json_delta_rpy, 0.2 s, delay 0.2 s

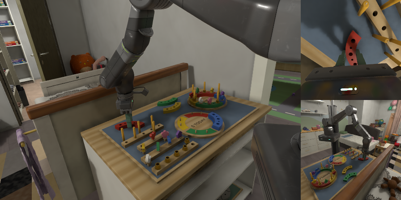R 377 578 27, 0 -1 -100, -95 -32 0, 31. Base. Camera -276 232 439, 87 32 -39, 31 -95 -9

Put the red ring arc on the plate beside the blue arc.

{"arm": {"position": {"x": 1.2, "y": -2.7, "z": 35.2}, "grip": 0.00}}
